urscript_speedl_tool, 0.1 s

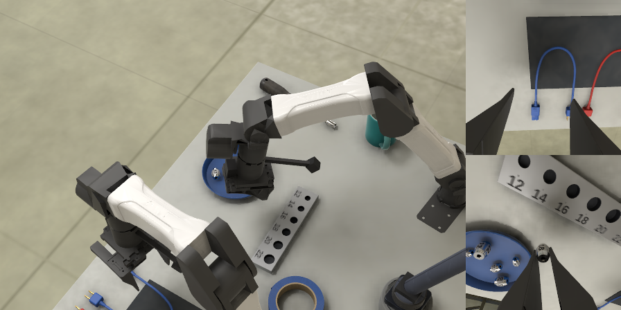R 1 1220 821, -15 99 -3, 16 0 -99, 17. L -222 1163 603, 0 100 -3, -71 -3 -71, 75. Camera 1282, -4 80 60, 100 6 0

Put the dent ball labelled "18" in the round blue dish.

speedl(in_tool([-0.077, -0.239, 0.008, 0.00, -0.20, 0.08]), a=5) # right
rq_move(206) # right
speedl(in_tool([0.000, 0.000, 0.000, 0.00, 0.00, 0.00]), a=5) # left
rq_move(0) # left
